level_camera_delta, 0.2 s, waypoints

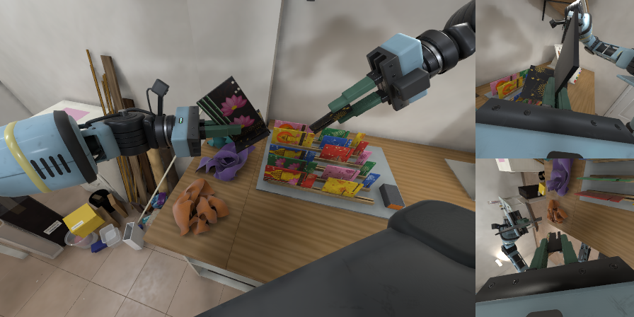R 198 188 302, -72 69 -4, 69 73 3, 25. L -6 230 304, 99 4 14, 14 0 -99, 3. Base. Camera 507, 0 73 68, 100 0 0

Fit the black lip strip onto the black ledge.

R473484501501495516475 L500500500500500500497 B500500500
